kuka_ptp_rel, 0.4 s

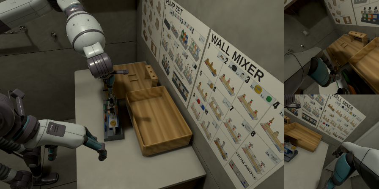R joints 61 60 -16 125 60 -99 38, 613 -354 1210, 1 0 -100, 100 0 1, 119, tips 21 -14 152, 30 130 154, 6 130 154. L joints 128 17 -119 93 98 -103 160, 691 74 1088, -2 0 -100, 4 -100 0, 5, tips 23 -40 153, 25 -75 155, 9 -56 78. Torso joints 514. Camera 765 -637 1711, 10 72 -69, 99 -11 2

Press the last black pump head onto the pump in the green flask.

L: PTP_REL {A1 -0.30, A2 0.19, A3 -0.43, A4 0.61, A5 -0.90, A6 0.33, A7 0.17}
L: GRIP(0.0)
